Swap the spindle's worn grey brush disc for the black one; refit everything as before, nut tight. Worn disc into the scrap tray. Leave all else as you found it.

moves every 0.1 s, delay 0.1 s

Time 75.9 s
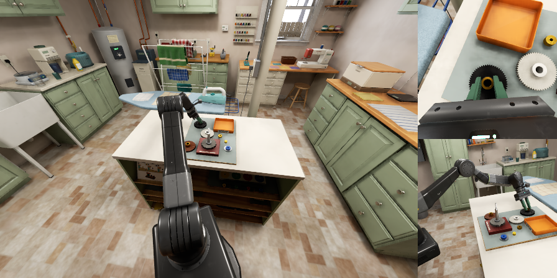C542 R484657474548587514527500404026e459574380

hold
hold
hold
hold
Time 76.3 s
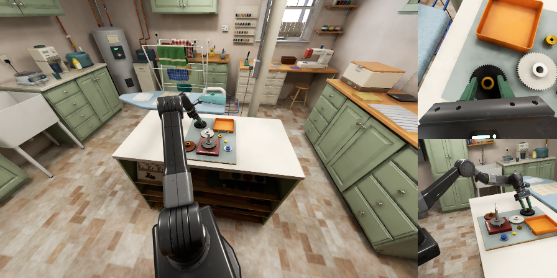C542 R484657474548587513527500404046e459574380

hold
hold
hold
R499498498
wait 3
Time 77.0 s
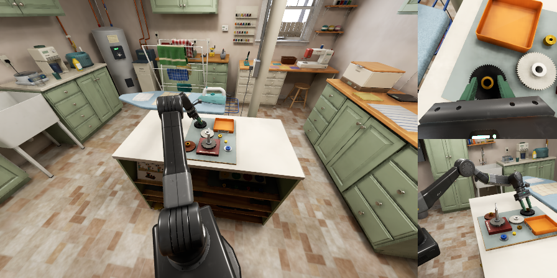C542 R483657474548587513527500404046e459573380

R500492499
R500483499
R501470497
R501459495500500500503
R502450490
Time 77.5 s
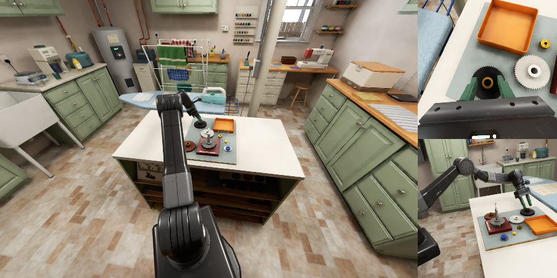C542 R484650473548587513527500404046e459570378

R504448483
R507451474
R509456466
R510465458
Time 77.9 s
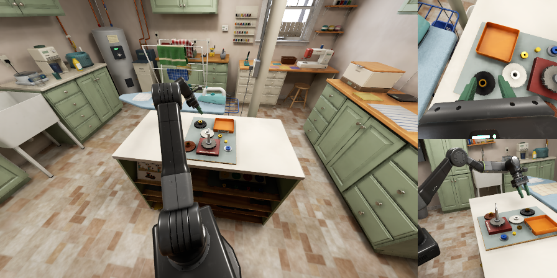C542 R486629467548587514528500404049e461555369

R511474452
R513482449
R513489447500500500503
R513495445
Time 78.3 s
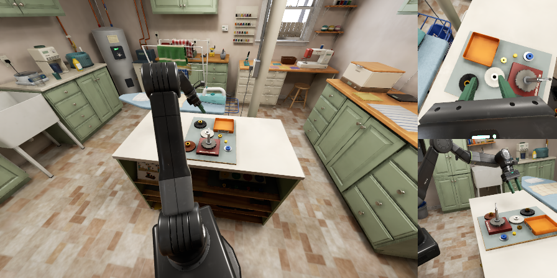C542 R491617447548587514528500404049e465535352

R514498445
R514499446
R513501449
R510507460
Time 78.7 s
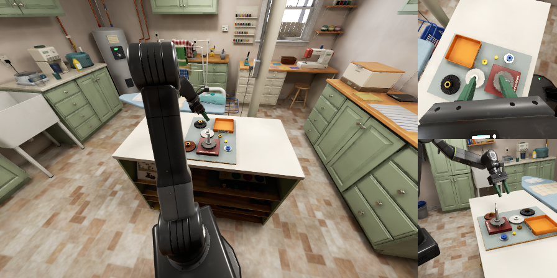C542 R497615424548587514528501404052e469522334

R507516473
R503530486
R501542495
R500548499
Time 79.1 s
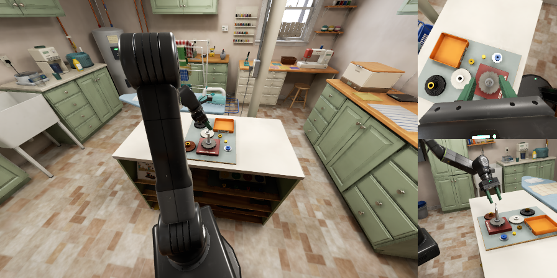C542 R500623411548587514528500404052e471519329

R499548499
R499543499
R500535499
R500523499
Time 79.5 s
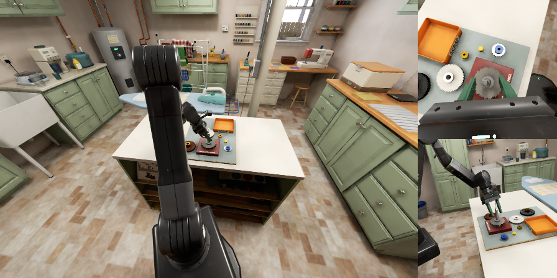C542 R500644411548587514528500404052e469526341

R500514498
R500506499
R500502499
hold
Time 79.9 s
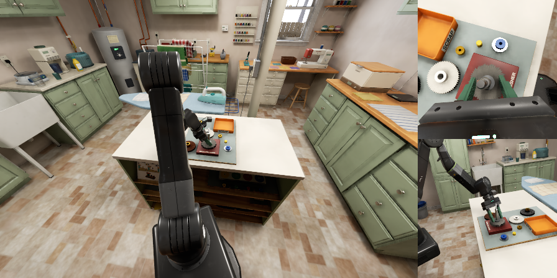C542 R500651411548587514528500404052e469529346

R500500499
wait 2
R500499499500500500460
R500499499500500500460
R500499499500500500460
hold
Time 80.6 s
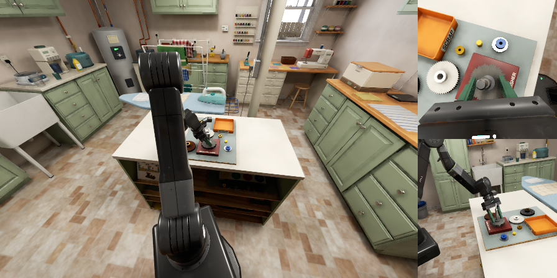C542 R500651411548587514528500404051e469529346

R499499499500500500460
hold
R500498499
R500492499
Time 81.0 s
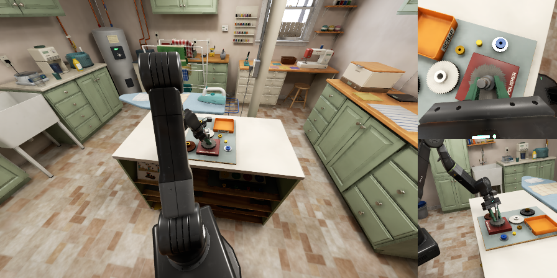C542 R500651411548587514528500404031e469529346

R500485499
R500474499
R500465499
R500461498
